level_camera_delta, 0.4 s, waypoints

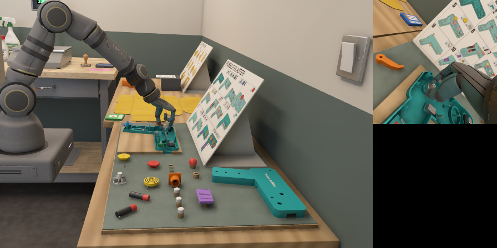R -55 400 1214, -1 100 0, 99 1 12, 8, tips 13 24 104, 13 52 105, 6 38 52. Base. Camera 442, 2 30 95, 100 -5 0

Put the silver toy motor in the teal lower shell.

R500504499500500500492t500506499i501494498m500500501 B500500500
